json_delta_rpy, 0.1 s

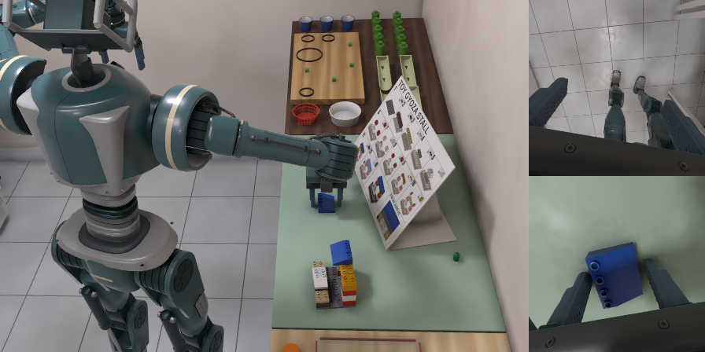R 399 -402 12, 0 0 -100, 34 -94 0, 63. L 428 213 353, 0 0 -100, 0 -100 0, 110. Base. Camera -856 -801 1257, 69 32 -65, 37 -93 -6

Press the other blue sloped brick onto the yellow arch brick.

{}
